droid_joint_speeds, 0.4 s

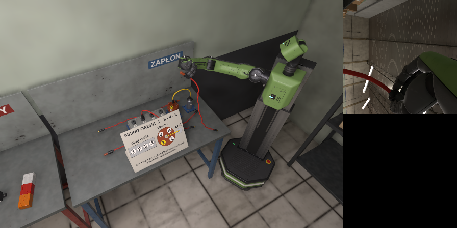R joints 28 82 82 47 57, 528 -435 583, 95 32 -2, -19 62 76, 16, tips 16 32 124, 24 63 125, 7 63 125, -10 43 56. Torso joints 719. Base. Camera 1356 77 1348, -53 -40 -75, -60 80 -1

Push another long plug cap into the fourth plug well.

[0.00, 0.00, 0.00, -0.01, 0.00, 0.99, 0.000, 0.000, 0.000, 0.000, 0.000, 0.000, 0.000, 0.000, 0.000, 0.000, 0.000, 0.000, 0.000, 0.000, 0.000, 0.000]
